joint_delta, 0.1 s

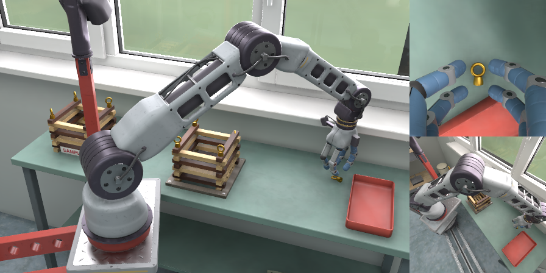R joints -21 53 72 3 55 -12, 956 258 768, -2 4 -100, 85 52 1, 26, tips 19 -21 146, 18 21 147, -18 21 146, -18 -21 147. Torso joints 296. Base. Camera 484 -894 1584, 5 86 -52, 100 -5 0

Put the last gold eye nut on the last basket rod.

R500503501500495500499t500499501i500500500m500500500r500500500 B500500500
